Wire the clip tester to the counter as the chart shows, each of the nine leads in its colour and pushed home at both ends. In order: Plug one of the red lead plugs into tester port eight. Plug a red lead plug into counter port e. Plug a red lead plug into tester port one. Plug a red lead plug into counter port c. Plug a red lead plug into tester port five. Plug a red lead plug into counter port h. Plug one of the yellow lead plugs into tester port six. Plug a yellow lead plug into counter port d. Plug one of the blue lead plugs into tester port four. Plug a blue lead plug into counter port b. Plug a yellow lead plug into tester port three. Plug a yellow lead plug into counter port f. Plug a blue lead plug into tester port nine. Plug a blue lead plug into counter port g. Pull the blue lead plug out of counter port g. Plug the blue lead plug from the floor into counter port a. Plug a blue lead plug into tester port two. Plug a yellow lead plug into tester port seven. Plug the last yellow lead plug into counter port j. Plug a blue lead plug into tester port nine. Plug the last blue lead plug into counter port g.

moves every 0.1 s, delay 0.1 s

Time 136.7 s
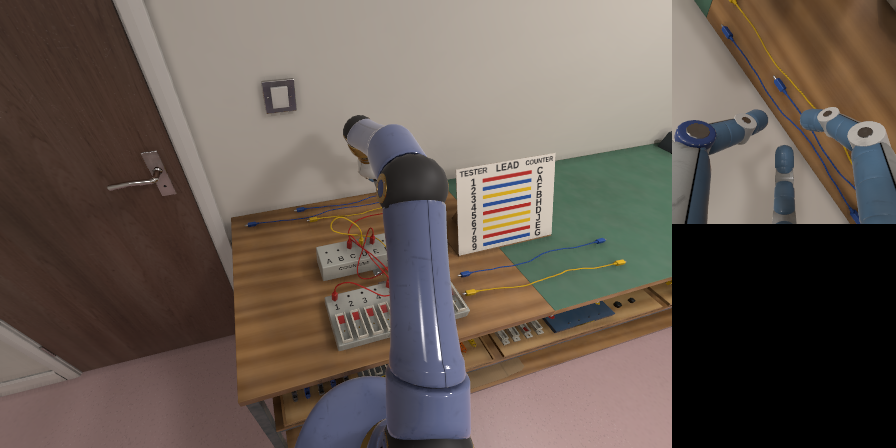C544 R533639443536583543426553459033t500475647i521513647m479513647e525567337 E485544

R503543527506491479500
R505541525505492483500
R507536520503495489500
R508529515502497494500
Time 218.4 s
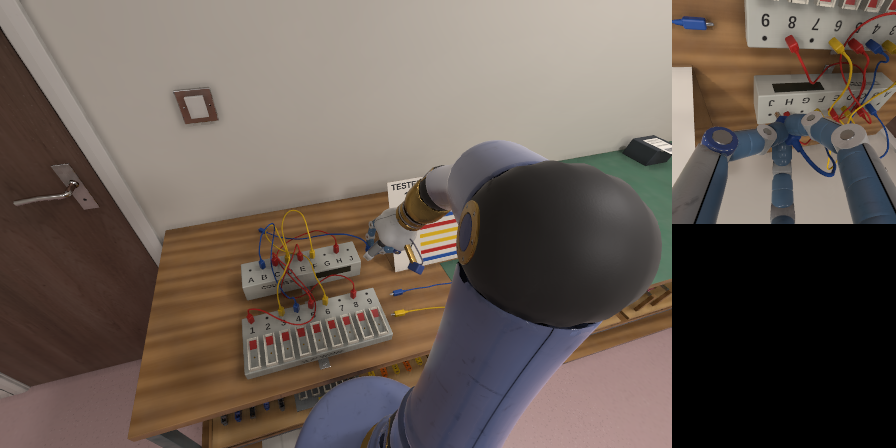C544 R520635367460588525411456512003t500495642i511503645m489504645e531535285 E485544

R504544491496508511500i467492475m529489478
R502536494498504505500
R501527497t501509494
R500514498
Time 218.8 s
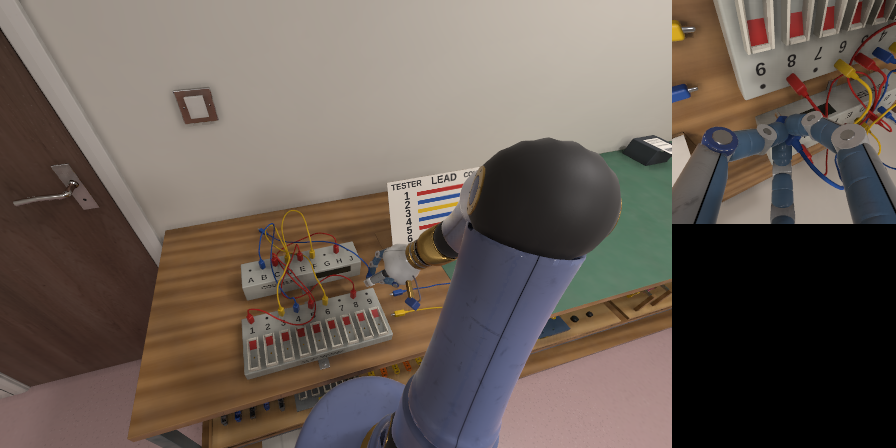C544 R521654363448582525422443526003t500496642i511503645m489504645e539540298 E485544

R500504499500500500500m530489478
hold
hold
R499505500t501509495i467492476
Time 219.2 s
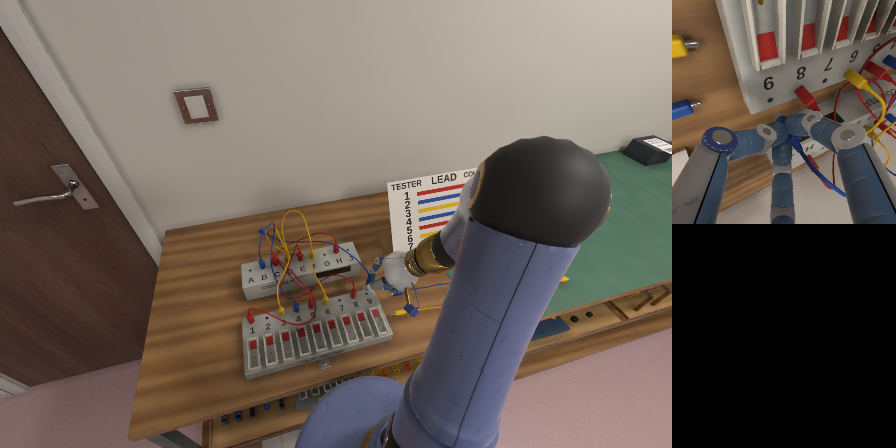C544 R522658363448582525422443526003t500495642i511503645m489504645e540541301 E485544

R499510499t501509495
R500510499500500501500
R500507500t501509495i466492475
R499506501
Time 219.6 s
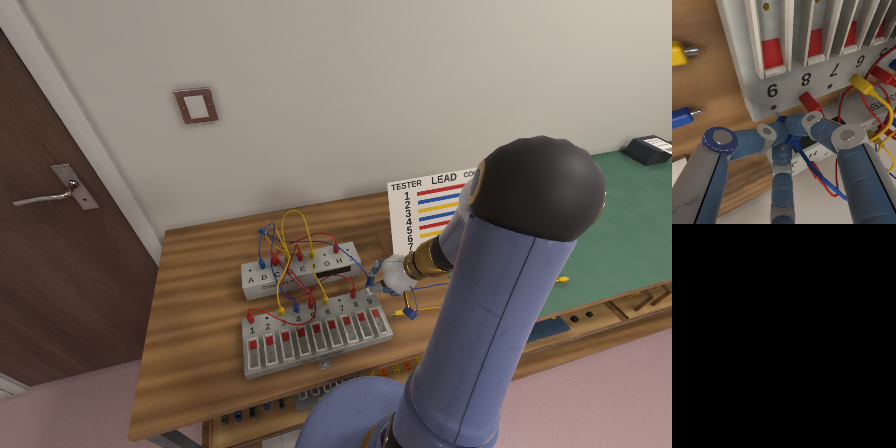C544 R521661363448581525423442526003t500495643i511503645m489504645e542542303 E485544

R498505502t501508495
R499504501t501508495i466493475
R500504500t501508495i467493476
Rt501508495
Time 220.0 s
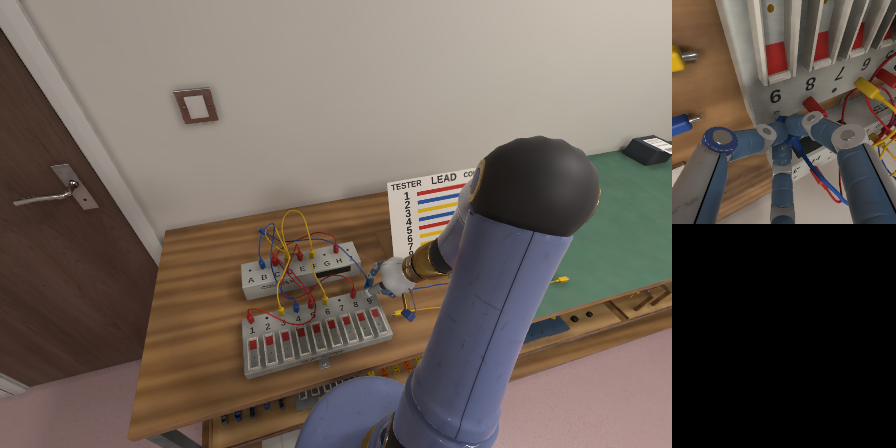C544 R521664363448581525423442526003t500495643i511503645m489504645e542543306 E485544

Rm529490479
Rt501507496
Rt501507496
R499502501t501507496
R499504501t501507496m530489478
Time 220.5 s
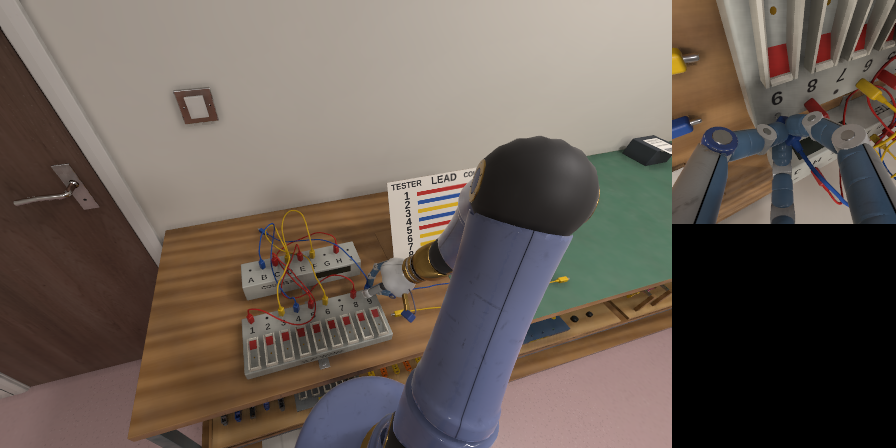C544 R521664363448581526423442526003t500496642i511504645m489504645e543543306 E485544

R499506500t501507496
R499508500t501507496i467492475m530490479
R498509501t501506496
Rt501506496
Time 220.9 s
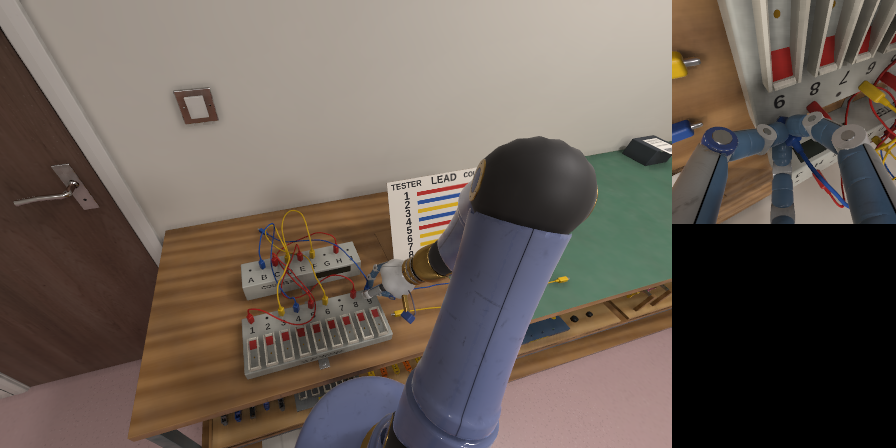C544 R521666363448581526423442526003t500496642i511504645m489504645e543544307 E485544

R498505501t501506497
Rt501505497
Rt501505498
Rt501504498i474490482m522490485
R498503501t500501499i490498495m509497496
R498501501t500499500i500501500m500500501
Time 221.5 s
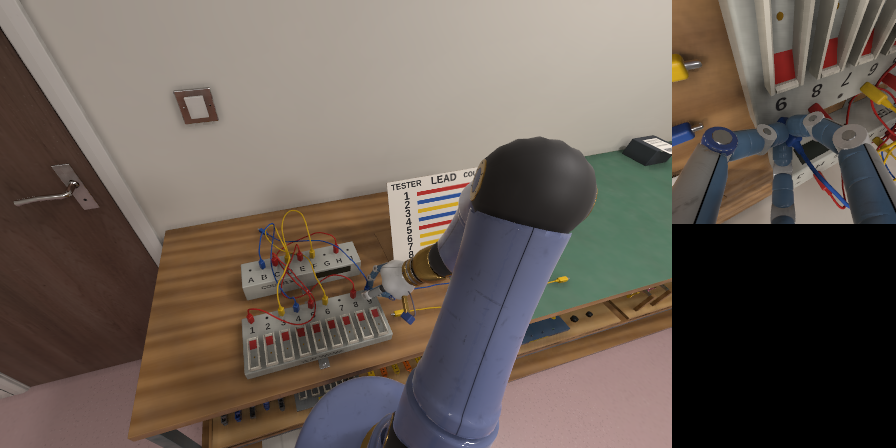C544 R521666363447581526423442526003t500496642i511504645m489505644e544544308 E485544

R498501501t500499500i501501500m499501500
R498500501t500498500i501501500m499501500
Rt500498500i501502500m499502500
R499499501t500492501i504504500m496504500
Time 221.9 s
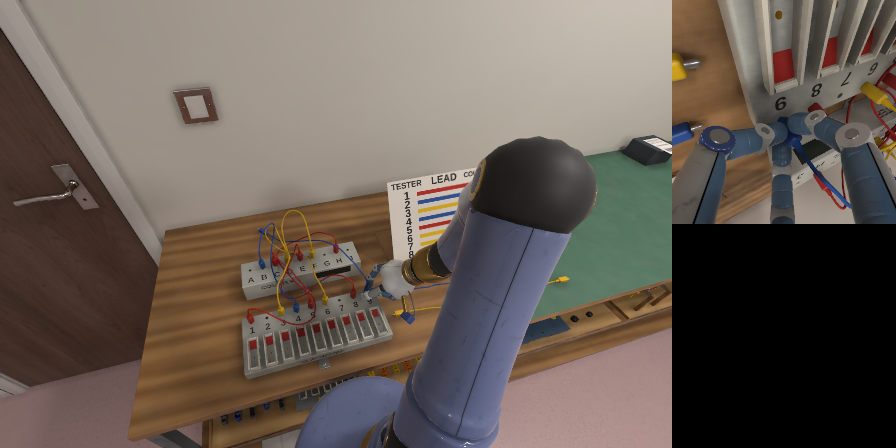C544 R521666363448581526423442526007t500494642i514505645m487505645e543544307 E485544

R500498500t500487504i505506501m494505501
R501495499t500485504m496504501
R504491498t500492503i501502501m498502501
R506489497t500498501
